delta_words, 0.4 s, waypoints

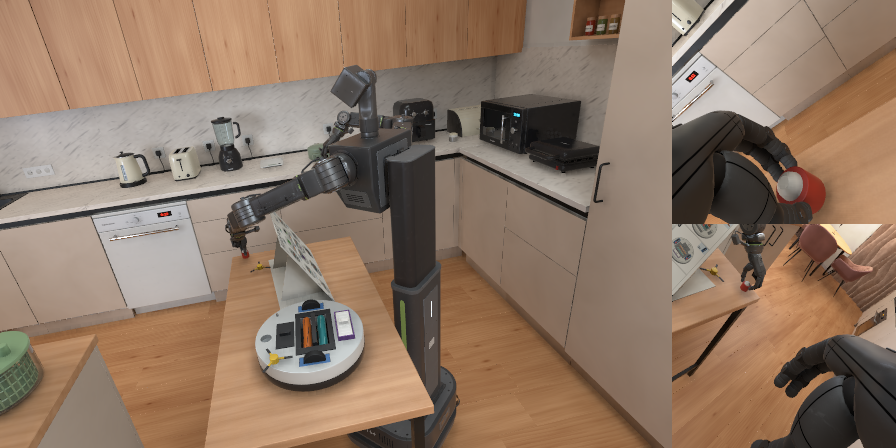R -74 493 1895, 0 100 0, -93 0 -37, 45, tips 13 10 104, 20 68 105, 6 68 105, -8 34 56, -18 33 50. L -495 777 1528, 0 100 0, 37 0 -93, 26, tips 13 -20 104, 20 -60 105, 5 -58 105, -8 -34 51, -17 -33 46. Base. Camera 1661, -4 41 91, 99 11 0

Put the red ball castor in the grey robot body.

R up 1 near 1 tipaway 0 open 1t500499500i500500500m500500500r500500500l500500499 L right 29 up 20 near 89 cw 2 close 15t500488497i499505499m500506498r500500497l500499497 B500500500
